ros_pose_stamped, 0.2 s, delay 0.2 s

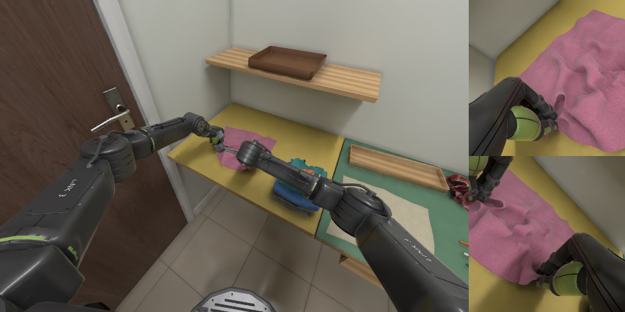R 602 11 34, 10 -2 -100, 98 -17 10, 0, tips 15 38 126, 22 52 126, 4 51 127, -13 47 121, -28 49 109. L 698 168 27, 2 -2 -100, -92 39 -3, 0, tips 15 -39 126, 22 -52 126, 4 -49 126, -13 -47 122, -27 -48 109. Base. Head 8 45. Camera 107 12 583, 69 9 -71, 14 -99 0
right_pose: {position: {x: 0.6015, y: 0.0115, z: 0.0336}, orientation: {x: 0.766, y: 0.641, z: 0.031, w: 0.038}}
right_gripper: {position: 0.0000}
right_thumb: {thumb_x: 0.0154, thumb_y: 0.0378, thumb_z: 0.1263}
right_index: {index_x: 0.0217, index_y: 0.0518, index_z: 0.1260}
right_middle: {middle_x: 0.0040, middle_y: 0.0511, middle_z: 0.1268}
right_ring: {ring_x: -0.0125, ring_y: 0.0467, ring_z: 0.1215}
right_little: {little_x: -0.0277, little_y: 0.0487, little_z: 0.1094}
left_pose: {position: {x: 0.6981, y: 0.1676, z: 0.0273}, orientation: {x: -0.551, y: 0.834, z: -0.013, w: 0.005}}
left_gripper: {position: 0.0000}
left_thumb: {thumb_x: 0.0153, thumb_y: -0.0390, thumb_z: 0.1258}
left_index: {index_x: 0.0220, index_y: -0.0520, index_z: 0.1261}
left_middle: {middle_x: 0.0038, middle_y: -0.0494, middle_z: 0.1258}
left_ring: {ring_x: -0.0127, ring_y: -0.0469, ring_z: 0.1220}
left_little: {little_x: -0.0271, little_y: -0.0484, little_z: 0.1091}
base: {forward: 0.0000, left: 0.0000, turn_left: 0.000}
head: {pan: 0.136, tilt: 0.789}

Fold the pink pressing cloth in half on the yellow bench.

right_pose: {position: {x: 0.5982, y: 0.0117, z: 0.0362}, orientation: {x: 0.765, y: 0.642, z: 0.032, w: 0.039}}
right_thumb: {thumb_x: 0.0163, thumb_y: 0.0604, thumb_z: 0.1184}
right_index: {index_x: 0.0205, index_y: 0.0426, index_z: 0.1221}
right_middle: {middle_x: 0.0046, middle_y: 0.0449, middle_z: 0.1237}
right_ring: {ring_x: -0.0125, ring_y: 0.0475, ring_z: 0.1215}
right_little: {little_x: -0.0276, little_y: 0.0494, little_z: 0.1094}
left_pose: {position: {x: 0.6955, y: 0.1679, z: 0.0304}, orientation: {x: -0.551, y: 0.835, z: -0.014, w: 0.007}}
left_thumb: {thumb_x: 0.0169, thumb_y: -0.0586, thumb_z: 0.1189}
left_index: {index_x: 0.0204, index_y: -0.0415, index_z: 0.1220}
left_middle: {middle_x: 0.0044, middle_y: -0.0442, middle_z: 0.1233}
left_little: {little_x: -0.0275, little_y: -0.0492, little_z: 0.1090}
base: {forward: -0.0003, left: 0.0000, turn_left: 0.000}
head: {pan: 0.135, tilt: 0.791}
